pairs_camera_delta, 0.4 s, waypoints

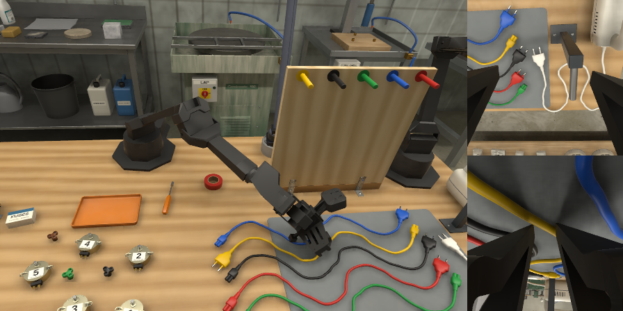R 242 228 771, 62 59 52, -20 -53 83, 16. L 626 -58 680, -9 79 61, 100 6 6, 66. Camera 655, 5 -79 -61

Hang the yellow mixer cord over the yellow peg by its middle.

R: position x=+1 y=+1 z=-2 rotation rx=-0.4 ry=+0.1 rz=-0.2 grip=-16 | L: position x=+0 y=+0 z=+0
